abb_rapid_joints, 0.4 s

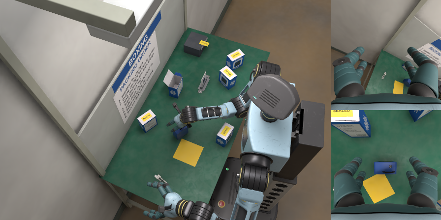R joints 11 -4 -34 109 -22 -111 154, 441 -94 140, 32 -25 -91, -63 -78 -1, 99, tips 19 -58 131, 19 58 131, -19 58 131, -19 -58 132. L joints -1 42 50 139 71 -91 122, 424 386 454, 87 -16 -46, 6 -90 43, 90, tips 19 53 131, 19 -53 131, -19 -53 131, -19 53 131. Torso joints 770. Base. Camera 211 635 1690, 18 -44 -88, -97 -24 -8
T_ROB_R: MoveAbsJ [10.6,-4.0,-34.1,109.0,-21.6,-111.0,154.2], vmax, fine, tool0;
T_ROB_R: g_MoveTo 99.5;
T_ROB_R: Set_thumb [18.6,-58.0,131.0];
T_ROB_R: Set_index [18.6,57.6,131.5];
T_ROB_R: Set_middle [-18.6,57.6,131.5];
T_ROB_R: Set_ring [-18.6,-57.6,131.5];
T_ROB_L: MoveAbsJ [-1.3,42.2,50.4,139.4,70.8,-90.6,122.2], vmax, fine, tool0;
T_ROB_L: g_MoveTo 90.4;
T_ROB_L: Set_thumb [18.6,53.2,130.8];
T_ROB_L: Set_index [18.6,-53.4,131.1];
T_ROB_L: Set_middle [-18.6,-53.4,131.1];
T_ROB_L: Set_ring [-18.6,53.4,131.1];
Set_torso [769.9];
Set_base [0.0,0.0,0.0];

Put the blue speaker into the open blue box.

T_ROB_R: MoveAbsJ [8.1,-5.5,-32.4,105.7,-24.0,-106.5,153.7], vmax, fine, tool0;
T_ROB_R: g_MoveTo 90.2;
T_ROB_R: Set_thumb [18.6,-53.0,131.0];
T_ROB_R: Set_index [18.6,53.6,131.5];
T_ROB_R: Set_middle [-18.6,53.6,131.5];
T_ROB_R: Set_ring [-18.6,-53.6,131.5];
T_ROB_L: MoveAbsJ [-1.4,42.1,50.5,139.4,70.7,-90.5,122.1], vmax, fine, tool0;
T_ROB_L: g_MoveTo 90.7;
T_ROB_L: Set_index [18.6,-53.2,130.6];
T_ROB_L: Set_middle [-18.6,-53.2,130.6];
T_ROB_L: Set_ring [-18.6,53.2,130.6];
